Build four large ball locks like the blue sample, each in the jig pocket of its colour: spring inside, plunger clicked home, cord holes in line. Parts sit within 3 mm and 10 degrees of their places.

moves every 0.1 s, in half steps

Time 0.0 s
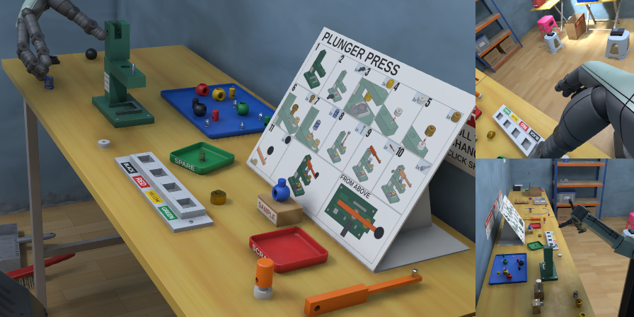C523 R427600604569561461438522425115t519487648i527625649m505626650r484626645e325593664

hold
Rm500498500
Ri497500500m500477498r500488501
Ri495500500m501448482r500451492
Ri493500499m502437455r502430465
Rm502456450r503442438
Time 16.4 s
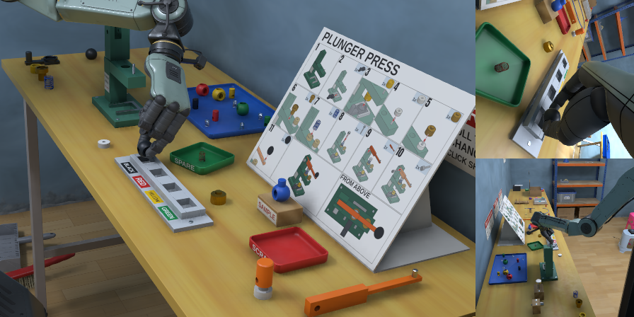C523 R465640586455586478545500410008t520537648i521574650m509553579r487550571e390577647

R505504503486498528500
R505502503489498522500
R502500502492498513500i500495499
R500500502497500507500
R498500502500500502500
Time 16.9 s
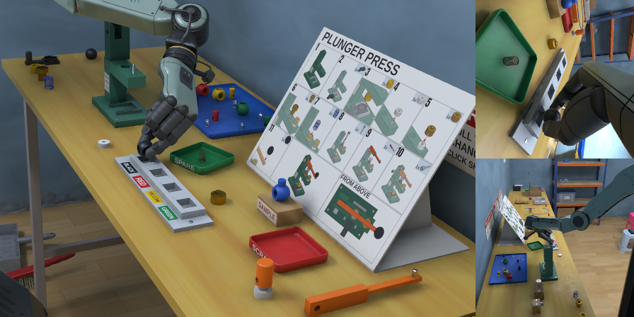C523 R465640586443577471545500411008t520537648i521574650m509553580r487550571e401569647

Rm500500501r500500501
hold
hold
R500504498
R500508500
R500510500
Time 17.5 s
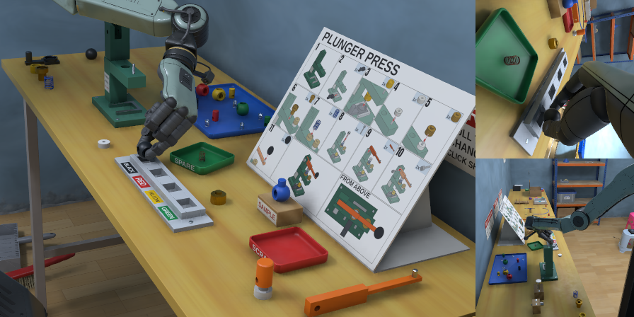C523 R465641586443577471546500411008t520537648i521574650m509553581r487550572e401569647

R502510500
R502508500
hold
hold
Rt501503500
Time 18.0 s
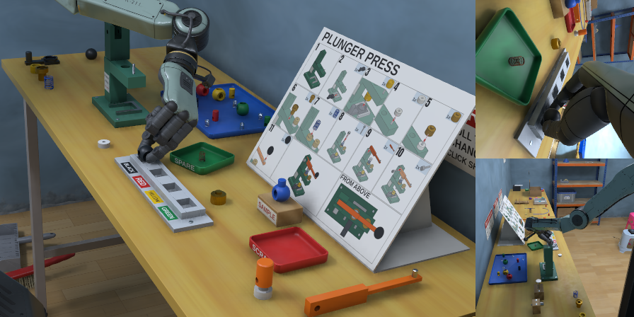C523 R465643586443577471546500411008t520537648i521574650m509553581r487550572e402568647

Rt500502500i500498500
Rt500501500i500501500
Rt500500499
Rt500499500i500501500
Ri500501500
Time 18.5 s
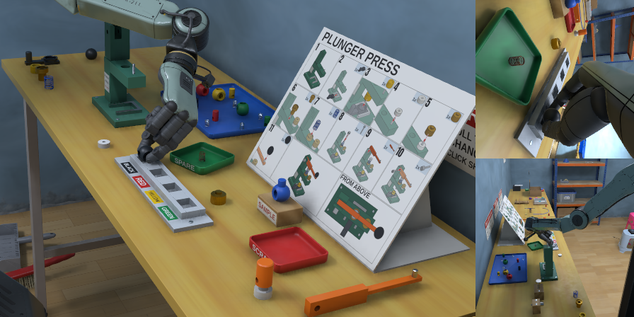C523 R465643586443577471546500411010t520536648i521576651m509553581r487550572e402568647

Rt500498500i500502500
Rt500495500i499507500m500500501r500500501
Rt500491500i498512499m500499504r500499504
Rt500492500i499511499m499500506r500498505
Ri500505500m499500506r500499505
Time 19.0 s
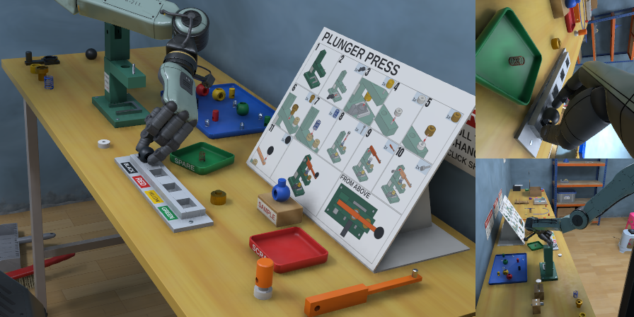C523 R465643586443577471546500411023t520527649i519587650m508552585r487549576e402568647

Ri500500501m500500503r500499504
Ri500498500m500500503
hold
hold
R500496500502500498500
R498490500503500493500
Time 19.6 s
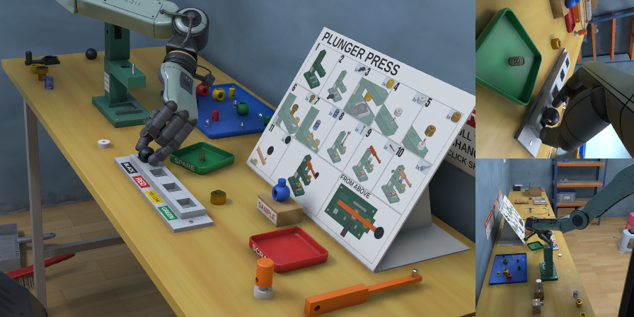C523 R465643586443577471546500411025t520525649i520586650m508552589r487548579e401569647

R496486499506500487500
R495482497509500478500
R493484497512500474500
R492492497516500471500
R492496497516500469500
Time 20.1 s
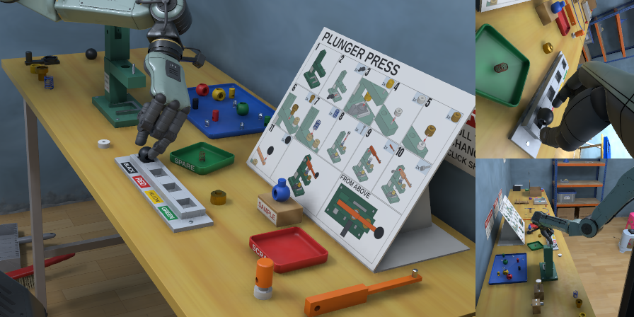C523 R465639586460590480546500411025t520525649i520586650m508552589r487548579e388578647

R491496495516500467500
R491498495517500467500
R491498495517502467500
R491498495516502467500
R492498497516500469500
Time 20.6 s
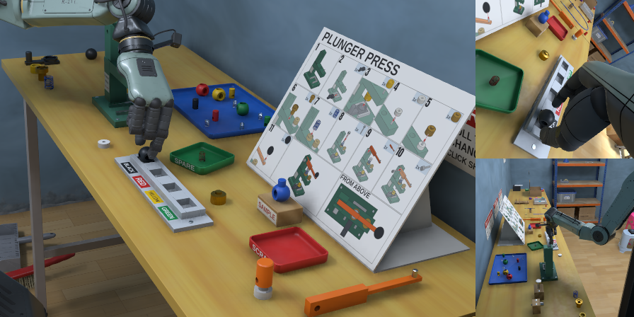C523 R464639585490599495545500411025t520525649i520587650m508552589r487548579e373585647

R492500497516500469500
R491500495516500467500
R491500495516500467500
R491500495516500467500
R491502495516500467500
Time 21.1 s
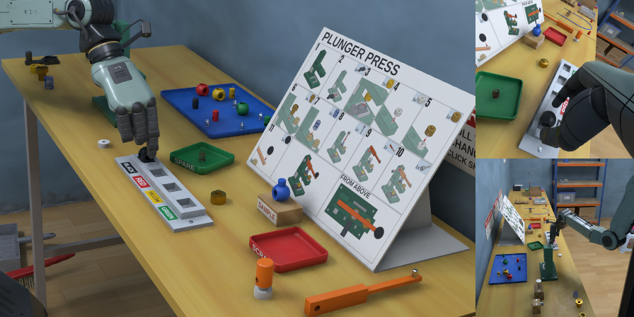C523 R463639585520597510546500411025t520525649i520586650m508552589r487548579e360589648

R492504497517500467500
R493502497517500467500
R493502497516500467500
R492504497516500469500
R492504497516500467500
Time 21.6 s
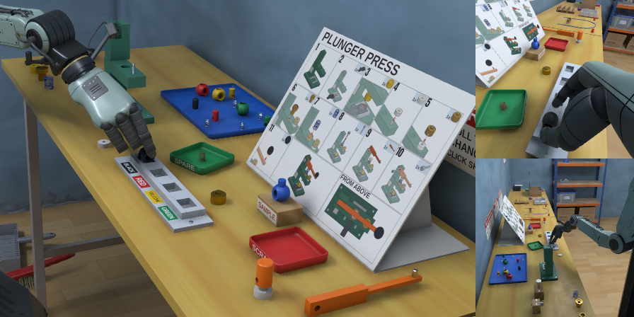C523 R462639585548584525546500411025t520525649i520586650m508552589r487548579e351591650

R493504497517500467500
R493506497517500467500
R493504497516502469500
R494504499514502472500
R496504499511500478500
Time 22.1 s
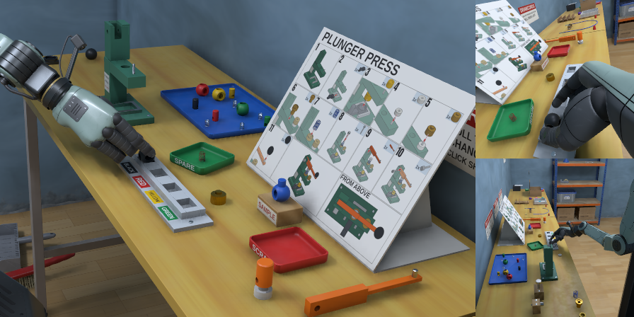C523 R462639584568565535546500411025t520525649i520586650m508552589r487548579e347592651

R498504498508500485500
R500500498505500491500
hold
hold
R500502502
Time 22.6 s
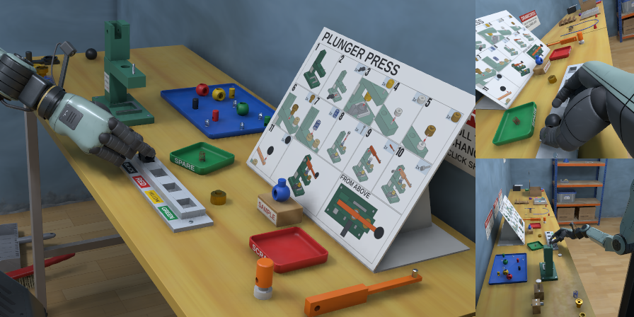C523 R462639584574556538546500411025t520525649i520586650m508552589r487548579e347592650

R502508500502500498500
R504516497503500493500
R502520498
R500516498
R500508500
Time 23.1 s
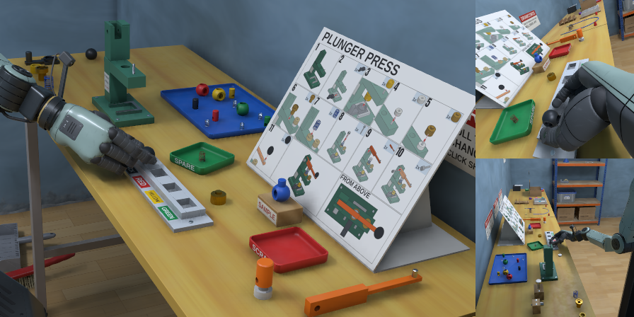C523 R462643584575553539546500411025t520525649i520586650m508552589r487548579e348592649

hold
hold
hold
Rt500503500i500497500
Rt500507500i500493500
Rt500510500i501491500
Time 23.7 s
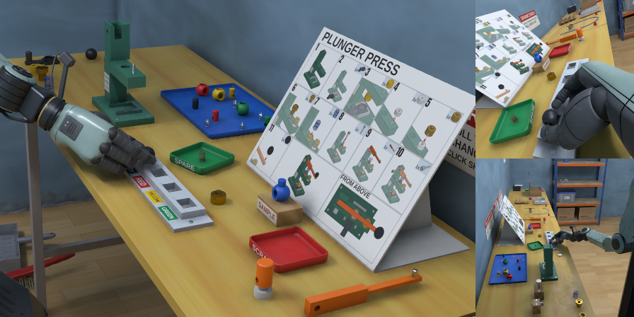C523 R462643584575553539546500411018t520530649i520582650m508552589r487548579e348592649

Rt500507500i501493500
Rt500503499i500496499m500500499r500500499
Rt500499500i500499500m500500501r500500501
Rt500502500i500497500
Rm500500501r500500501
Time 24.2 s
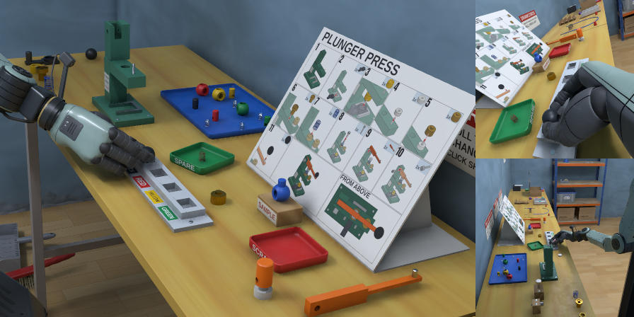C523 R462643584575553539546500411010t520535649i521576650m508552590r487548580e348592649

Rt500504500
Rt500502499i500497499m500500499r500500499
Rt500506498i501493498m500500497r500500497
Rt500508497i501491497m500499496r500500496
Rm500500496r500500496
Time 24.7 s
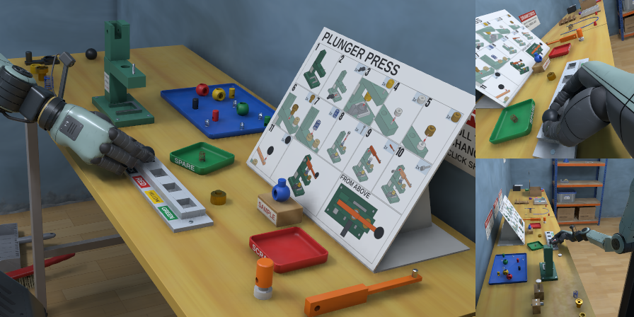C523 R462643584575553539546500411008t519536648i521574649m508552587r487548577e348592649

Rt501509498i501491498m500500496r500500496
R500496500498500502500i501492498m500500496r500500497
R500488500497500505500m500500496r500500497
R502482500494496511500m500500496r500501497
R504484499490488518500
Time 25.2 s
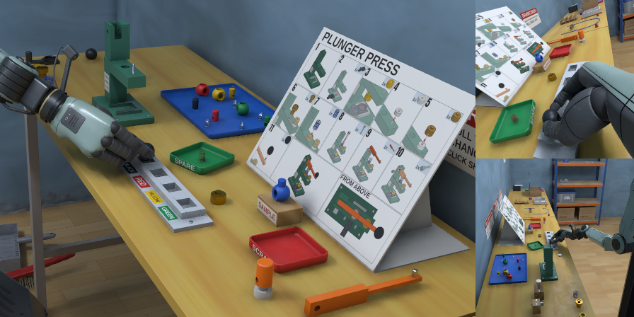C523 R462641584571559538548500412008t520537648i521575650m508552580r487549571e348592649

R506488499489480520500m500500496r500501497
R506492499487476522500
R506494497485474522500
R506494499483474521500m500501498r500501498
R506494501483474521500
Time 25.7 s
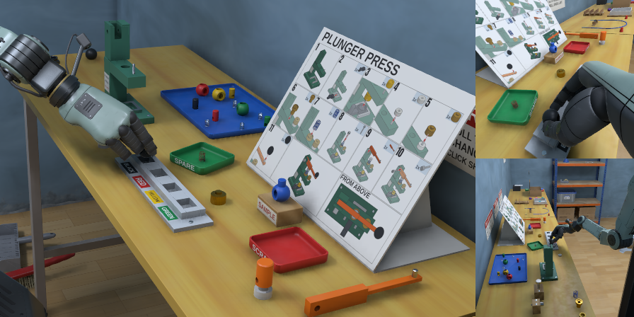C523 R463640584548577542567500425008t520537648i521575650m508553576r487550568e354590643

R506492501482474519500
R506492501481474519500m500501500r500501500
R505494503481474519500
R507494503480474517500
R505496503478474515500
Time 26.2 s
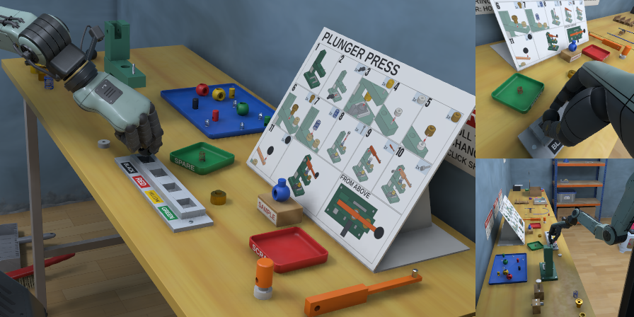C523 R463639584524590535583500444008t520537648i521575650m508554576r487551568e360587638

R505494503476474514500
R505494505478474513500
R505494505477474511500
R505496503475474510500
R503498506475474510500
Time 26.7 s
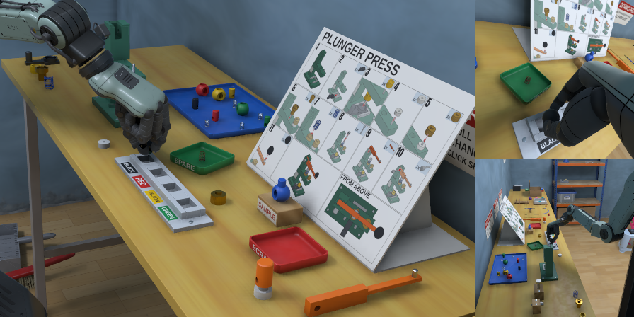C523 R464638584507598517594500466008t520537648i521575650m508554576r487551568e365586637

R503496506475474510500
R503496508475476508500
R503498508475476506500
R501498506474474504500
R499498506474474504500
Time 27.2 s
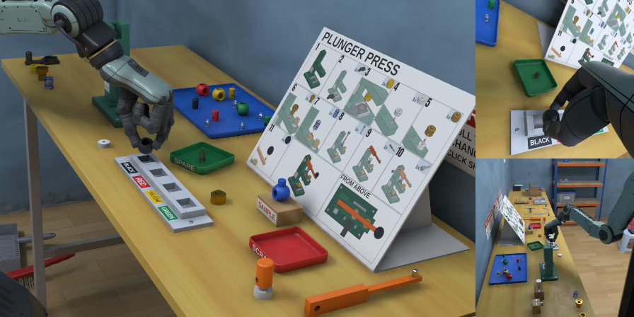C523 R464637585499600493600500490008t520537648i521575650m508554576r487551568e366586639

R499498506474474502500
R499498508474474500500
R499500508474474500500
R499500506473474498500
R499500506475476496500
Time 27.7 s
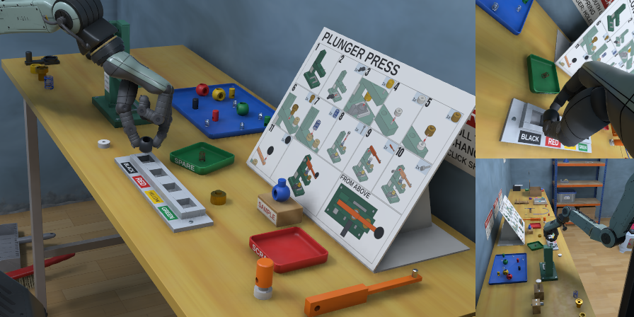C523 R464637586505595468599500515008t520537648i521575650m508554576r487551568e362588644

R497500507475476496500
R495500505475474494500
R495500505475474492500
R497502505477476491500
R497502505478478491500
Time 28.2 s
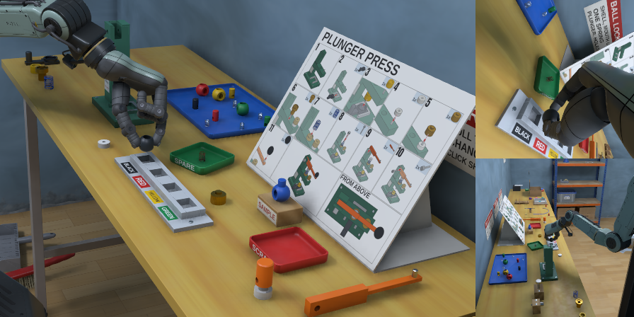C523 R464637586521584450593500538008t520537648i521575650m508554576r487551568e356590648

R496500503481482493500
R496500503487486496500
R498500500493492497500
hold
hold
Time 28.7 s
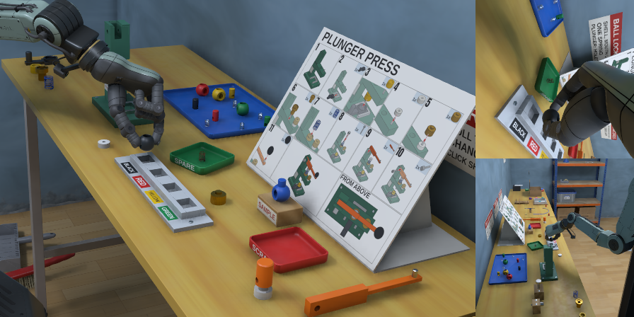C523 R463637586528579445589500546008t520537648i521575650m508554576r487551568e352591651

hold
R500506502500498500500
R498512502500494500500
R496516503500490500500
R496520503500490500500
R498518502502492500500
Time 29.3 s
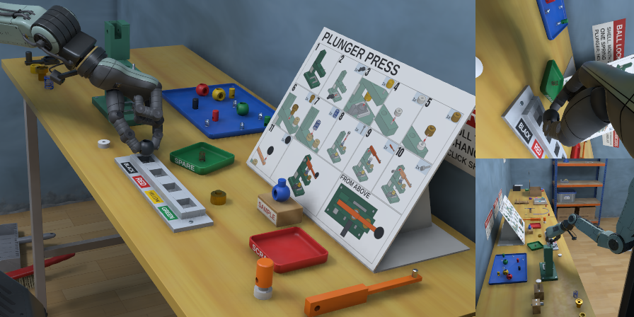C523 R463640587531579447586500551008t520537648i521575650m508554576r487551568e352591650

R500512502
R500510502
R498510500
hold
R500500500
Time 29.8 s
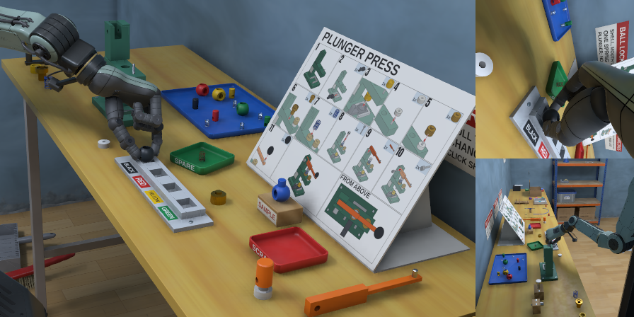C523 R463643587532579448585500552008t520537648i521575650m508554576r487551568e352591650

hold
Rt502507498i501491497
Rt501506499i501493498
Rt500502500i500498500
Rt499500500i500501500
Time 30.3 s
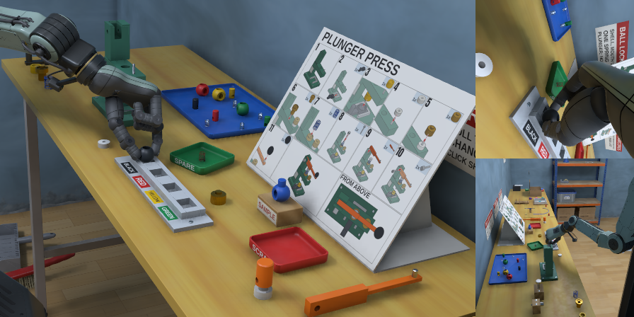C523 R463643587532579448585500552009t520536648i521575650m508554576r487551568e352591650

hold
Rt500499500i500501500
hold
Rt500497500i499503500
Rt500493500i499507500m500499503r500499503
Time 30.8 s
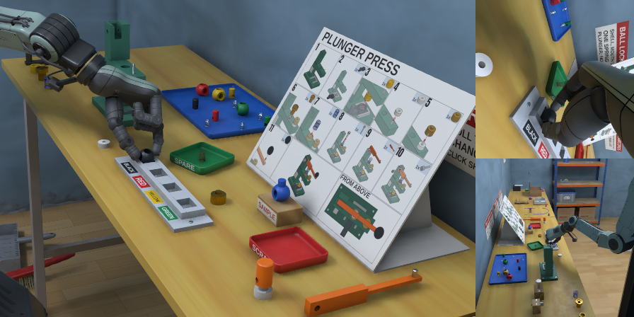C523 R463643587532579448585500552012t519535648i521578650m508554576r487551568e352591650

Rt500493500i499507500m500498505r500498507
Rm500499509r500497508
Ri500502500m500499509r500499507
Rt500499500m500500503r500500505
Rm500500503r500500503
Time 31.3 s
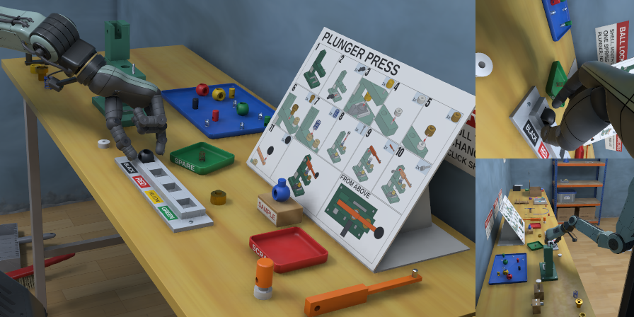C523 R463643587532579448585500552022t519528648i520585650m508552586r487549578e352591650

Rm500500503
hold
R500490500m499501502
R500478500
R503470495503506504500
R508468489507512505500r500500501
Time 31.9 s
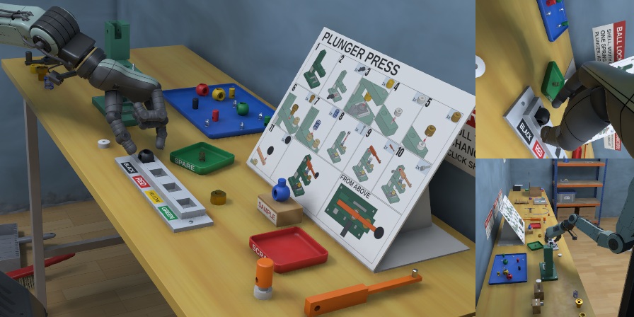C523 R463639587531580448586500551022t519528648i520585650m508552589r487548579e353591649

R514468482513518506500
R515474480515522508500
R512480484513518506500
R507488491508510503500
hold
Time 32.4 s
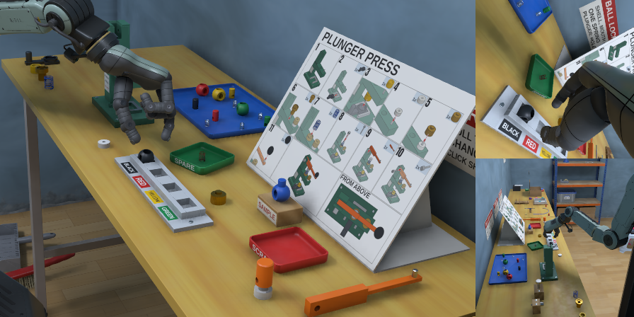C523 R466633583519587454593500537022t519528648i520585650m508552589r487548580e359589645

hold
R500500500
hold
R500500500500502502500
R496502501502504502500
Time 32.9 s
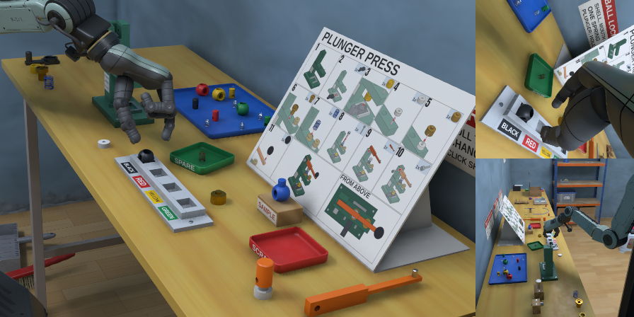C523 R466633583518587454593500536022t519528648i520585650m508552589r487548580e360589645

R492502501507506503500
R482508501515512506500
R476510501521516507500
R472512502523520507500
R472512500523520505500
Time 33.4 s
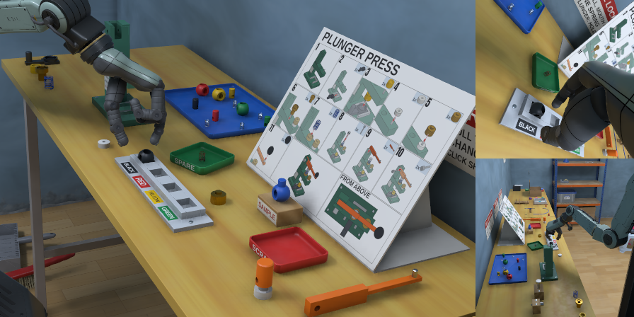C523 R460636584508594467597500523022t519528648i520585650m508552589r487548580e360589644

R478516501519516503500
R486518502512510502500
R494516501506504501500
R498514500
R498510502
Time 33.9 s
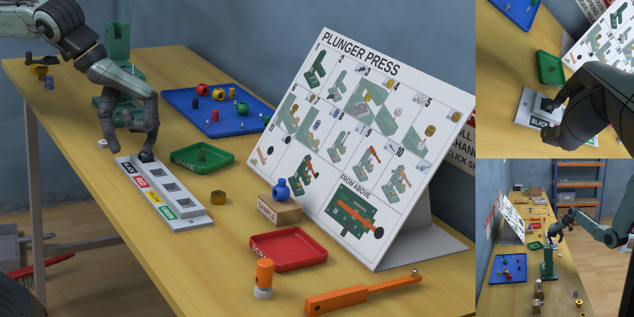C523 R457640584505597475599499517022t519528648i520585650m508552589r487548580e359589643

R498508502
hold
R498506502500500502500
hold
hold
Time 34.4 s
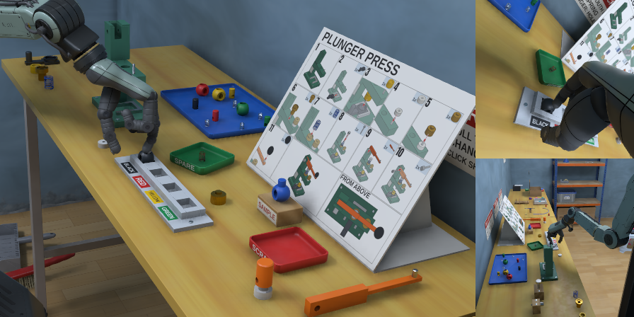C523 R457640584505597474599499516022t519528648i520585650m508552589r487548580e359589644

hold
R496508503
R497508505
R497508505
R497508505
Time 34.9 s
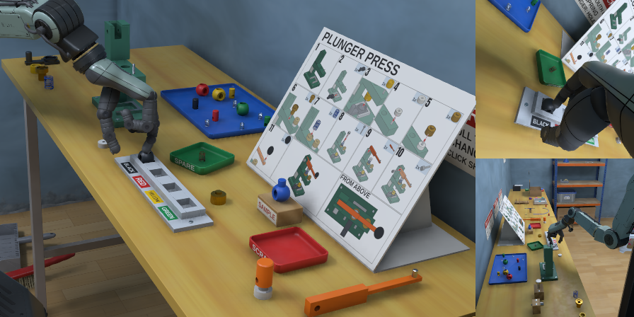C523 R457640585505597474599499516022t519528648i519586650m508552589r487548580e358589644

hold
hold
R498508502
R500508500
hold
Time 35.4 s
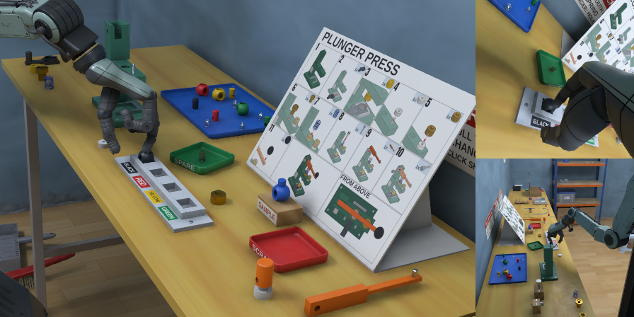C523 R457640585505597474599499516022t519528648i520585650m508552589r487548580e358589644

hold
hold
R498504502
R496502503
R499502504
R499502504
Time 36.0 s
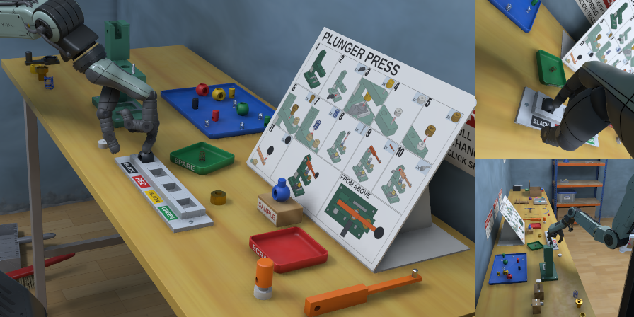C523 R457640585505597475599499516023t519528648i520586650m508552589r487548580e358589644

R497502505
R497504505i500499500
hold
hold
R502490498
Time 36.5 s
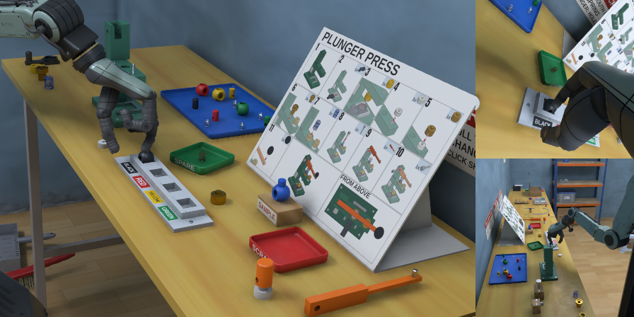C523 R456640585505597475599500516022t519528648i520585650m508552589r487548580e358589644

R503480495502500502500
R505476493510500503500
R503478493523500503500
R503478493531500506500
R503478495535500507500
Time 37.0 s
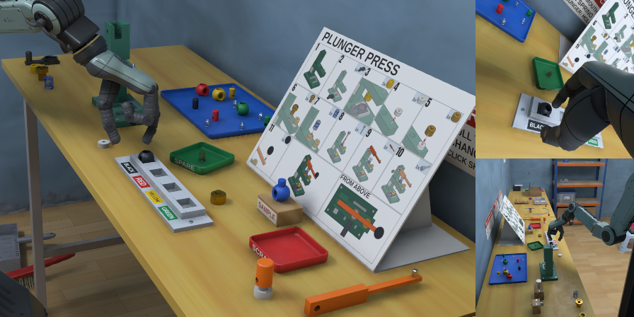C523 R457635585502599489599500517022t519528648i520585650m508552589r487548580e363587638

R504478497535500505500
R504478499535500505500
R504478499535500507500
R506478501535502507500
R506480501537502505500
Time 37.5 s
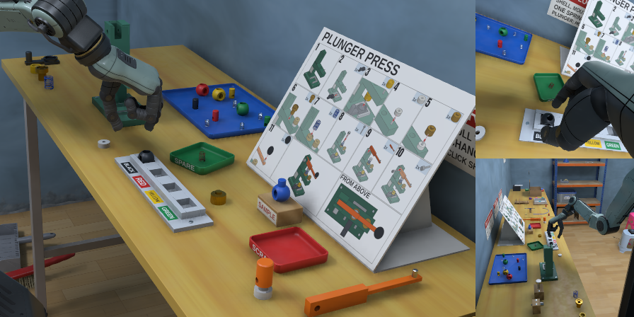C523 R458629586496597523599500516022t519528648i520585650m508552589r487548580e372580625

R507480505537500505500
R507480507535500505500
R508480511535502505500
R510480517535502507500
R513478522535500505500
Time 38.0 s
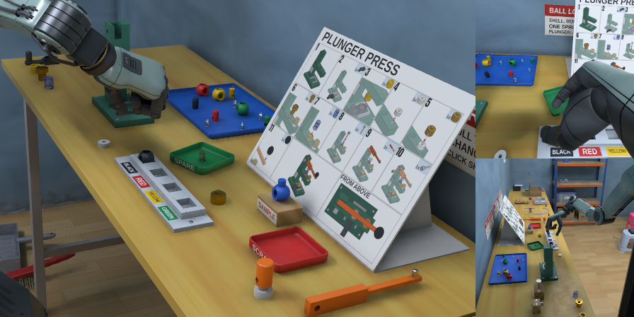C523 R460623590491584554599500515022t519528648i520585650m508552589r487548580e379571614

R520476538533502505500
R524474555531502506500
R531476576518502501500
R537484592504504499500
R543494599500504500500
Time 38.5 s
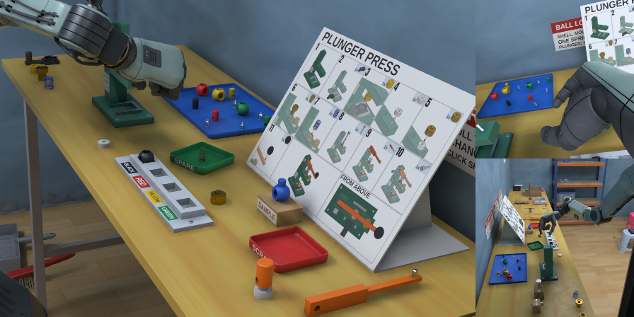C523 R468616608490570570599500514022t519528648i520585650m508552589r487548580e381572619

R544504597502506500500
R548518592506506499500
R549528588508506501500
R547532588508506501500
R545532590504506499500
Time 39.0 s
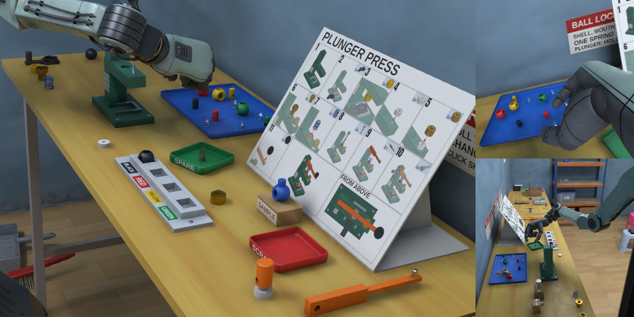C523 R481621634493567574600501509022t519528648i520585650m508552589r487548580e383577632

R546530592498506498500
R542532593494504499500
R539534591492504497500
R537534592490504497500
R530530583486504498500
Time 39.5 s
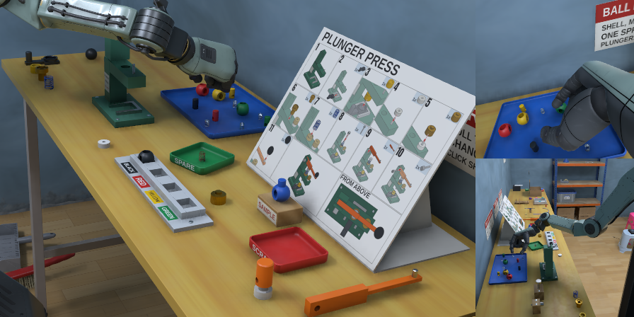C523 R492630659495571571600500506022t519528648i520585650m508552589r487548580e385579643

R524526569486504498500
R515520550490502497500
R508512529494500499500
R504504512
R502500502
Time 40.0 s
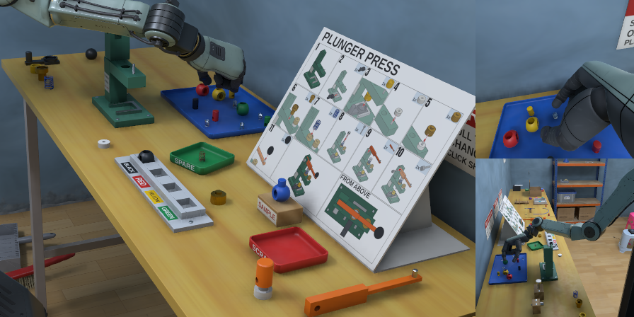C523 R496634671497576565600500505022t519528648i520585650m508552589r487548580e386580649

hold
hold
R499506508
R498512516
R498520531
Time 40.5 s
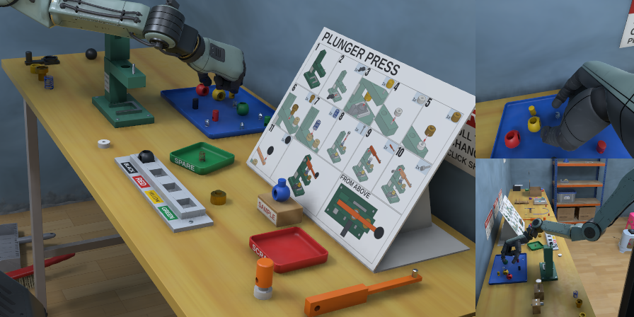C523 R496636673497576565600500505022t519528648i520585650m508552589r487548580e386580650

R498528545
R499534547498502500500
R498536541
R497530525
R497522510
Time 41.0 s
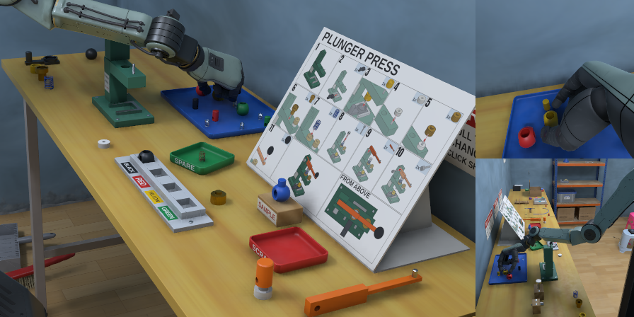C523 R496645683497577564600501504022t519528648i520585650m508552589r487548580e385580654

R500512502
hold
hold
hold
Rt500502500i500496500
Rt500506500i501492500
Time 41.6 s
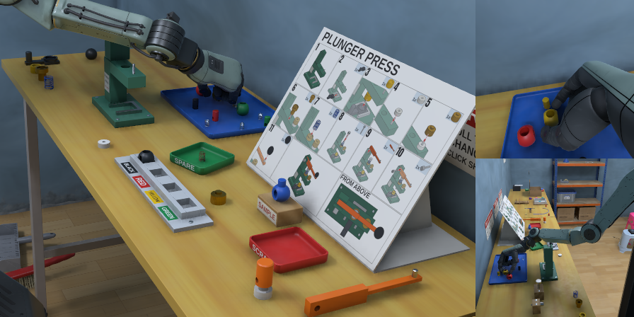C523 R496646683497577564600500504020t519529648i520583650m508552589r487548580e386580654

Rt500509500i501490500
Rt500509500i500494500
Rt500499500i500498499
Rt501503499i501493498m500500498r500500498
Rt501507498i502490497m500500496r500500496
